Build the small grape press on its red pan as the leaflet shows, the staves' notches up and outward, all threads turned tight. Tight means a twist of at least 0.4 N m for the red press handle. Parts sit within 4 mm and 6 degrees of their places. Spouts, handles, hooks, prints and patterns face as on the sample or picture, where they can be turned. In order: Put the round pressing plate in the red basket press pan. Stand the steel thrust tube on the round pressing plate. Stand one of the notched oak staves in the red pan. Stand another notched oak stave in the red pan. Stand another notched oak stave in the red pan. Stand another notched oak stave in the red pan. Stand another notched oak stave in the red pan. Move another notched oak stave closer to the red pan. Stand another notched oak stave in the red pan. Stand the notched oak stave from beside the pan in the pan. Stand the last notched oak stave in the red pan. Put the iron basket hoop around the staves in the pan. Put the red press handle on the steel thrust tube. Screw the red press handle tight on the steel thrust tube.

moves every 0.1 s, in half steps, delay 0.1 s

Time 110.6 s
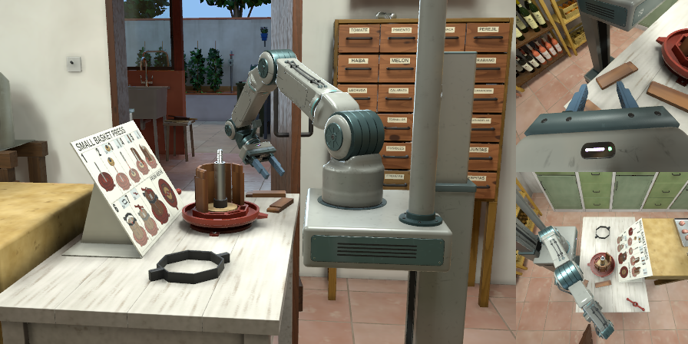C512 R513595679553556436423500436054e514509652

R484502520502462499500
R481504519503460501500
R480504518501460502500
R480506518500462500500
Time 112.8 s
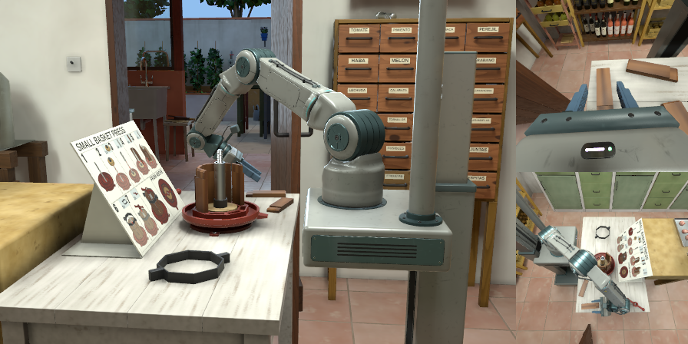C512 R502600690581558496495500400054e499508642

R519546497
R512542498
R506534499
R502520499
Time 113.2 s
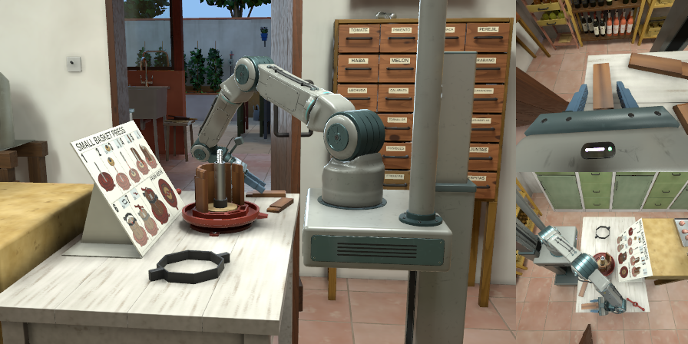C512 R505609689582557495494499400054e498513644

hold
hold
R500498500502500499473
hold
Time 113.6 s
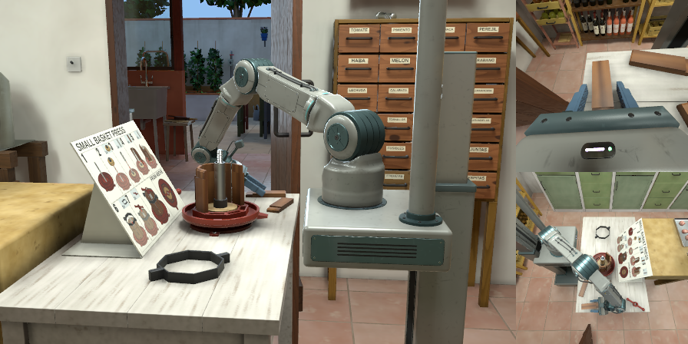C512 R506611689582557495494500400054e498514644

hold
hold
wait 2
R499482498499502503500
R498462492500506504500
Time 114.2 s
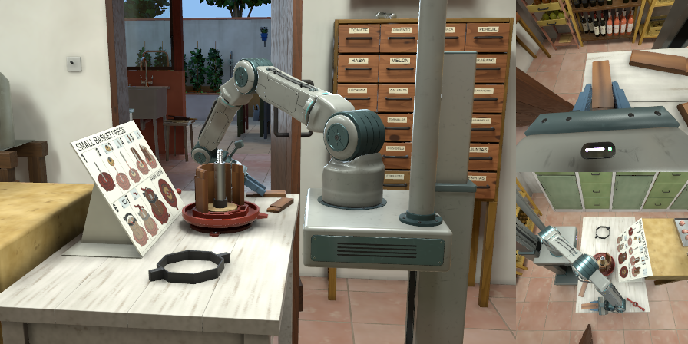C512 R506611689582557495494500400036e498514644

R493438474501514511500
R487426455501524515500
R483416443503530519500
R484416436505532522500
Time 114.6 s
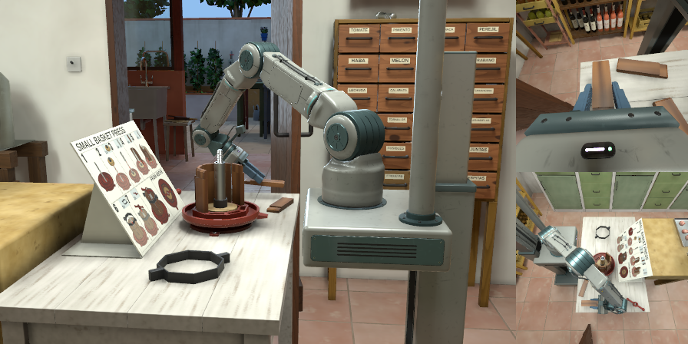C512 R503598683576564486482500402036e502503641

R484420432506532524500
R483424427506532524500
R482428425508532523500
R482432424510532522500
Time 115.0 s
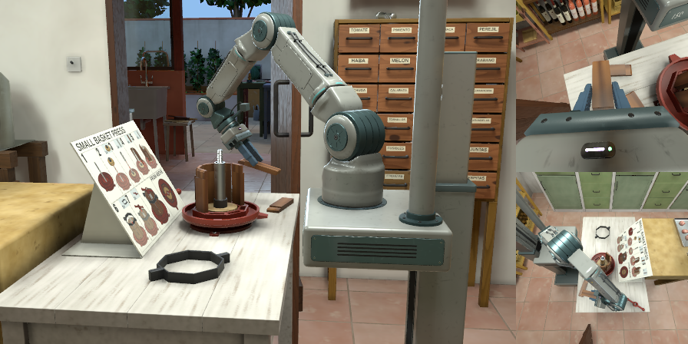C512 R500581669560576475461500408036e511485633

R482436421511532524500e556424440
R481442422512530523500e560430434
R482446421514530522500
R481450419514530522500
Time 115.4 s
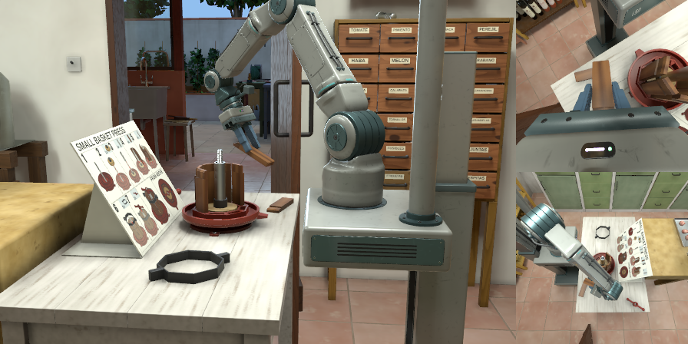C512 R496568653541586471441501419036e522469620

R479454418516530521500
R479458418518528520500
R477464419519528519500
R477468419521528518500
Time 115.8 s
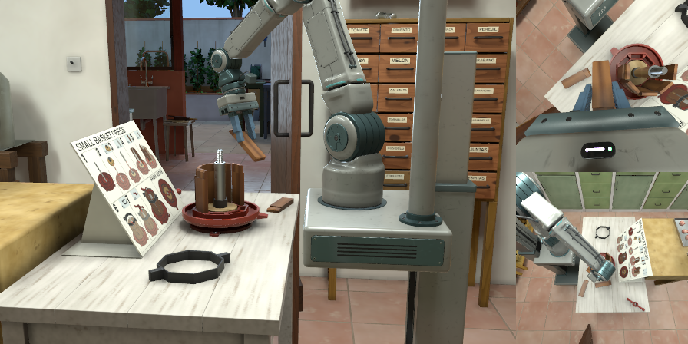C512 R491559636523594476426500433036e533458602

R477472419521528518500
R474478418521528518500
R475484420523528517500
R473490421524526514500
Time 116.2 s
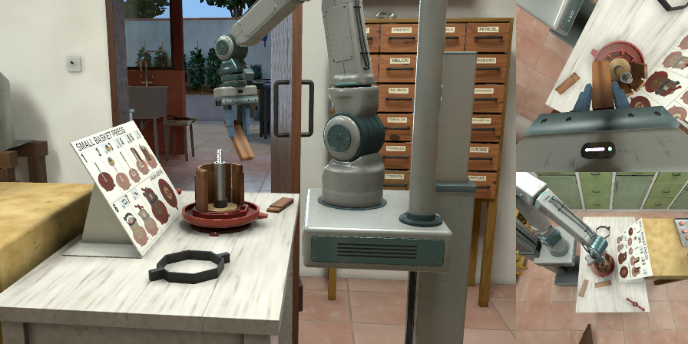C512 R487554620507599488414500450036e545452585

R473496424525526514500
R471502425525526514500
R468510429527526513500
R468518433528526510500
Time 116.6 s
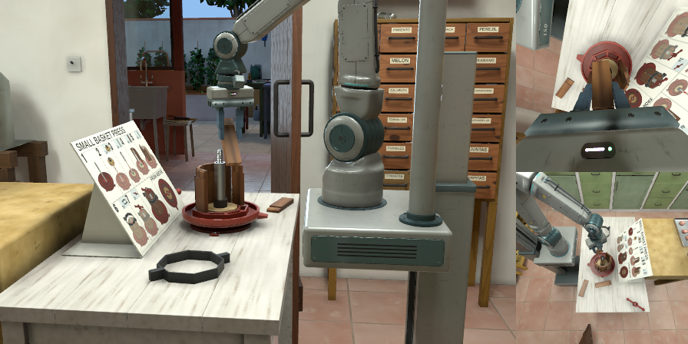C512 R481554604498600507406500466036e554451574

R469530439529528507500
R472540447528528505500
R471548459528526505500
R474554469528526505500
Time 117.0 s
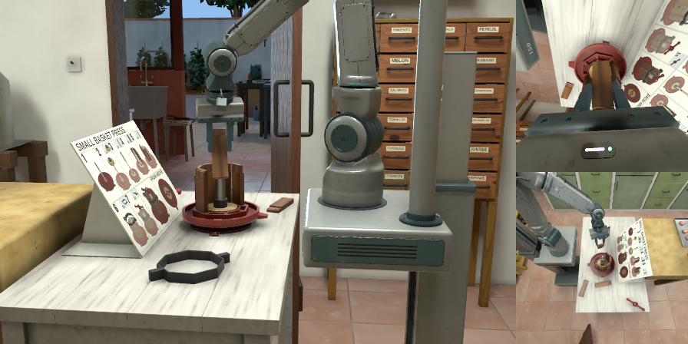C512 R475560592497596529401501485036e550451574

R482562487530526504500
R488566504530526504500
R493566517529524503500
R497560524526522502500
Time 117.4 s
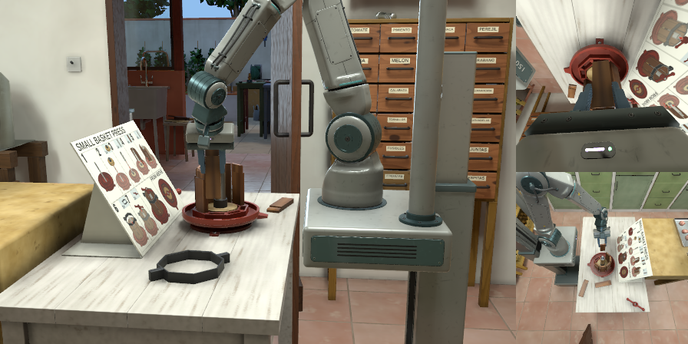C512 R472573590502588548400501503036e530455581

R500546530519514501500
R504528532
R505512522503502501500
hold
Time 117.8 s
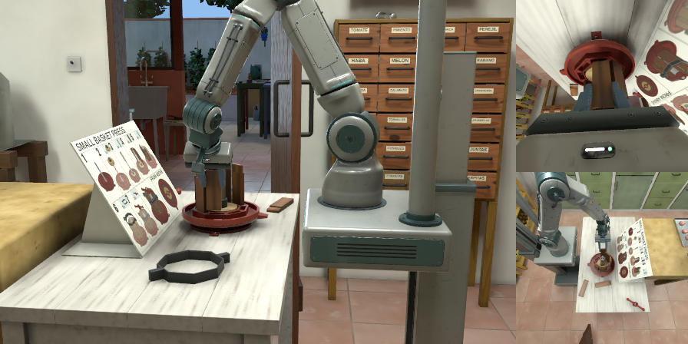C512 R472582596506582557401500511036e515461584

hold
hold
hold
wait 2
R501502502499500498500
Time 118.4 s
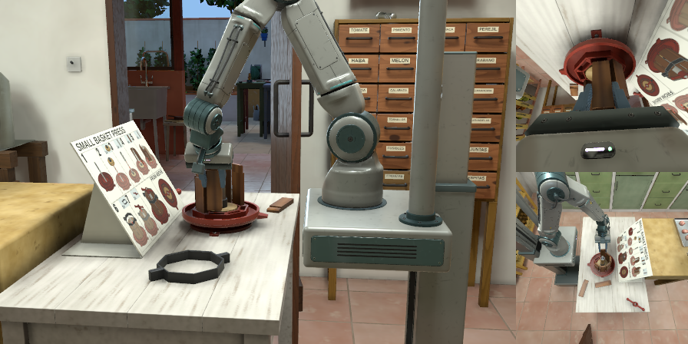C512 R473582596506582557401500511036e514461584

R502504504497502499500
R503508505497504499500
R505510504497504499500
R505510504497502499500
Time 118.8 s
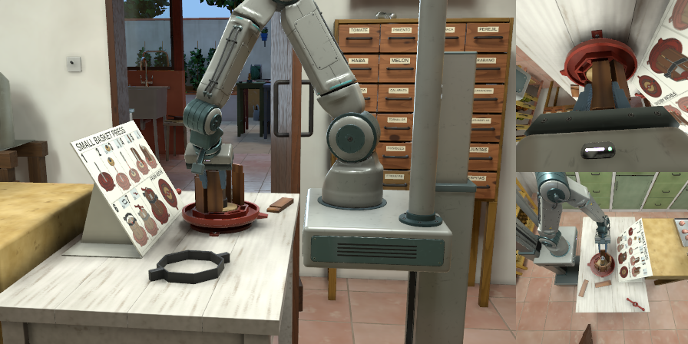C512 R473583597508582556401500513036e514461584

R502512504
R501512502
R500512500
R499510498
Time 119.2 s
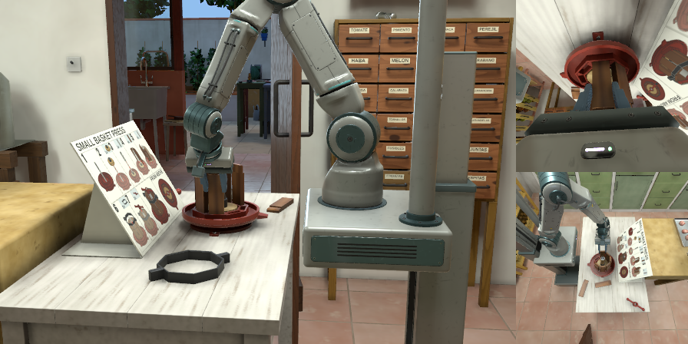C512 R473586597508583555401501514036e512462585

R500512500
R500512500
R500512500
R500508500
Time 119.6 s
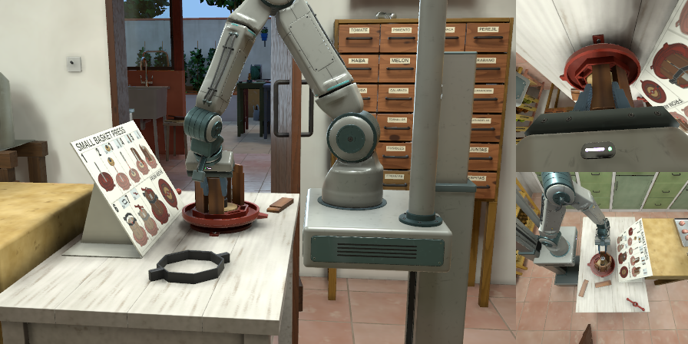C512 R473588597508583555401501513036e510463585

hold
hold
R498500501500500500510
R498500501500500500504
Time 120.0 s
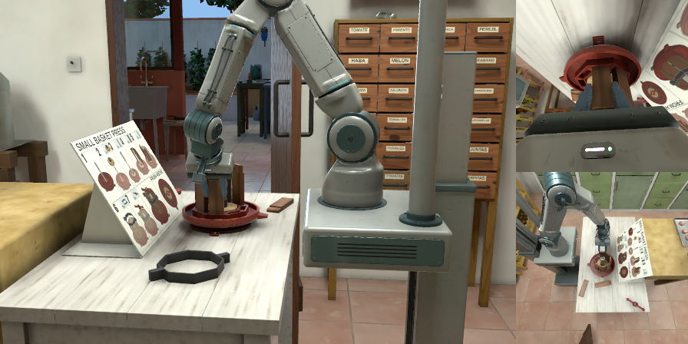C512 R473589597508583555401501513039e509464586

R500500500
hold
hold
hold
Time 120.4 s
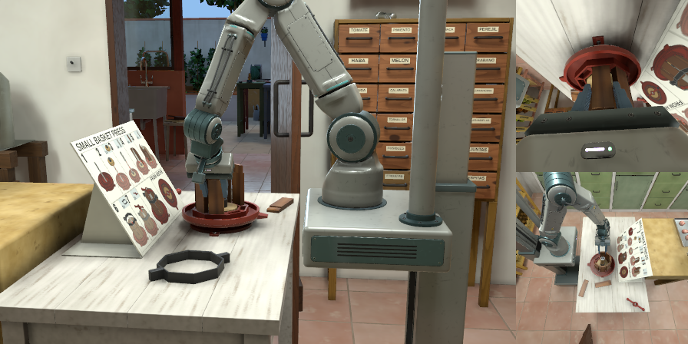C512 R473589597508583555401501513040e509464586

hold
hold
R499490489
R497478477500500500513
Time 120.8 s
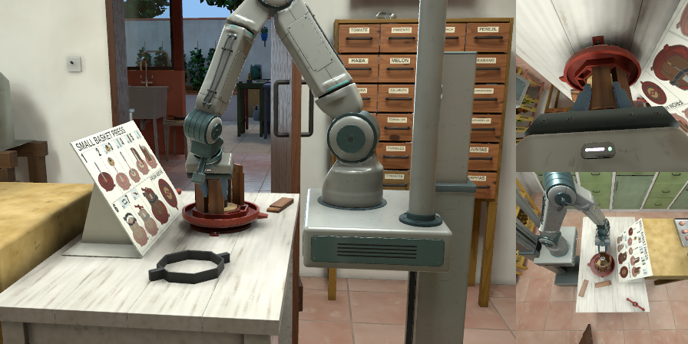C512 R473589597508583555401501513040e509464586

R498458467
R497440465
R500428475e553472489
R499426485
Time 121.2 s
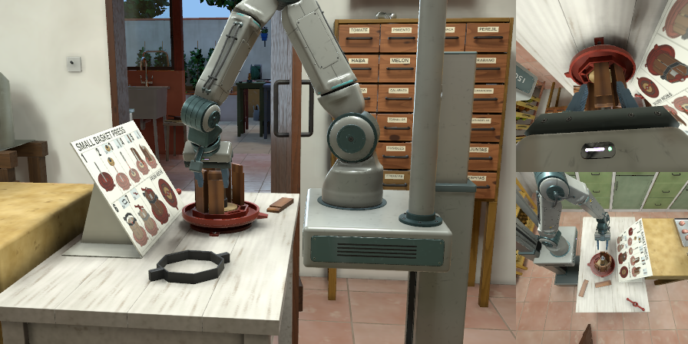C512 R473579591508583555401501513053e515461582

R500440496
R498460496
R499480498
hold
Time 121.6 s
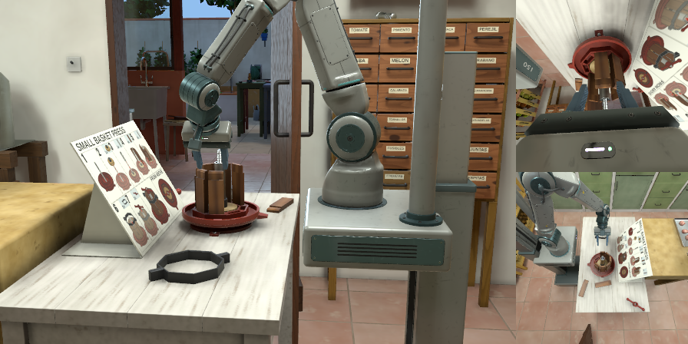C512 R472568589508583555401501513053e525456581

hold
hold
hold
B496500498
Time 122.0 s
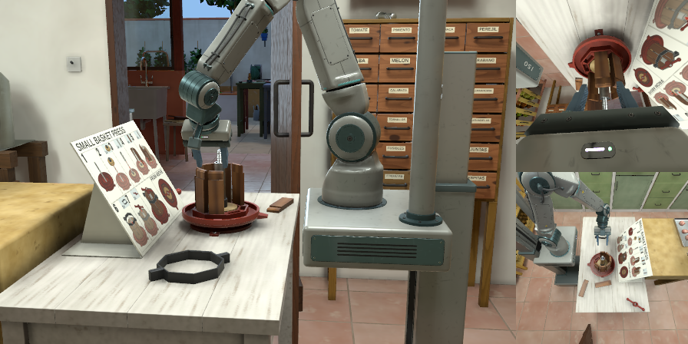C512 R472568589508583555401501513053e525456581

B485500493
B471500485
B458501478
R503498501 B448501472
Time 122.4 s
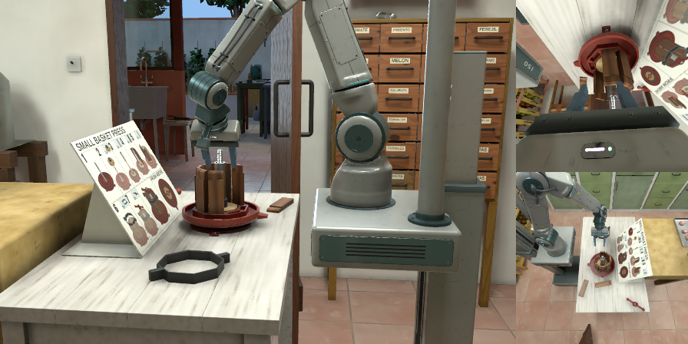C512 R480568591510583555401501516053e531456581

B440502469
B435502468
B434502467
B436502470
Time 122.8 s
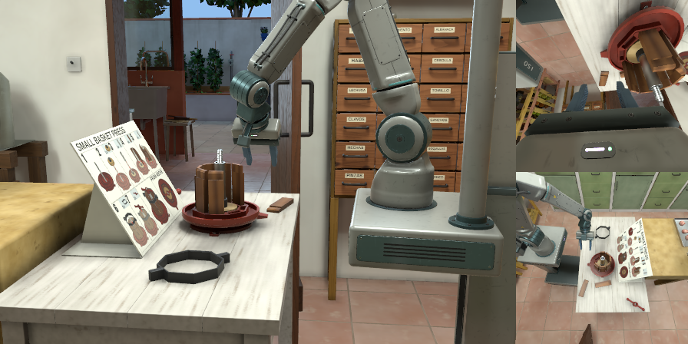C512 R507568595514583554403501524053e555456581

B441502471
B450501476
B461501481
B474500488
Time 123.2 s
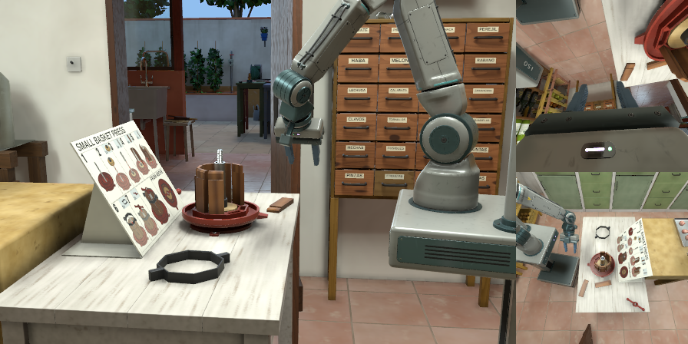C512 R532568596518583553405501532053e580456578

B487500493
hold
hold
hold
